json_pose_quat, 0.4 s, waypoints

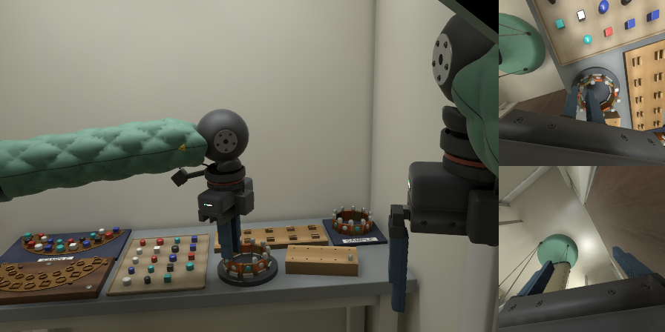R 354 -412 1018, 0 0 -100, 0 -100 0, 110. L 661 -87 881, 0 0 -100, 97 -24 0, 15. Base. Camera -13 -324 1256, 92 26 -30, 26 -96 -6
{"right": {"position": [0.354, -0.412, 1.018], "rotation": [0.001, -1.000, 0.000, 0.001], "gripper": 0.110}, "left": {"position": [0.661, -0.087, 0.881], "rotation": [0.000, -0.787, -0.617, 0.000], "gripper": 0.015}, "base": [0.000, 0.000, 0.000]}

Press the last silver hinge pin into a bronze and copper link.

{"right": {"position": [0.354, -0.413, 1.017]}, "left": {"position": [0.701, -0.240, 0.887], "rotation": [0.000, -0.704, -0.710, -0.002]}}
